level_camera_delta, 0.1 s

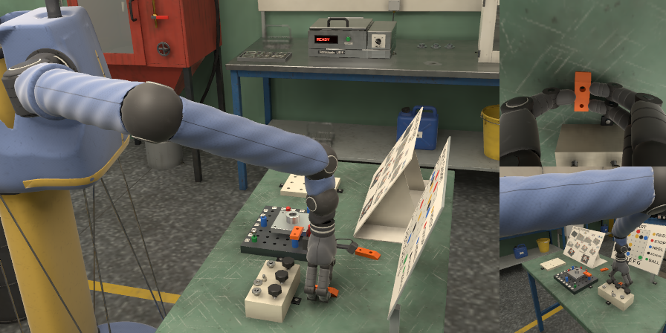R 128 944 1268, -1 100 -2, -34 -3 -94, 19, tips 0 -22 157, 15 19 159, -15 20 159. Base. Camera 945, -3 42 91, 100 6 0

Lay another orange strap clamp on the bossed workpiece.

R499495499500500500485t500506498i500495498m500495499 B500500500
